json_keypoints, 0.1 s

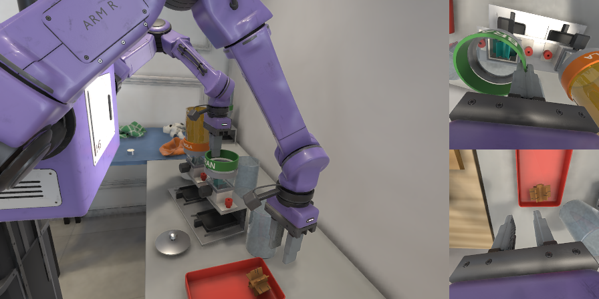R 489 -175 173, 1 0 -100, -27 96 0, 34. L 409 184 246, 0 0 -100, -28 96 0, 4. Base. Camera 253 -525 538, 24 90 -36, 97 -22 8
{"right": {"points": [488.5, -174.8, 293.0, 496.6, -201.2, 173.1, 481.9, -149.1, 172.9]}, "left": {"points": [408.7, 183.7, 365.7, 405.4, 195.3, 245.7, 412.0, 172.3, 245.7]}, "base": [0.0, 0.0, 0.000]}

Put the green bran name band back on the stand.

{"right": {"points": [488.4, -174.7, 293.0, 496.5, -201.1, 173.2, 481.9, -149.0, 172.9]}, "left": {"points": [408.8, 182.6, 359.0, 405.9, 192.5, 239.0, 411.6, 172.9, 239.0]}}
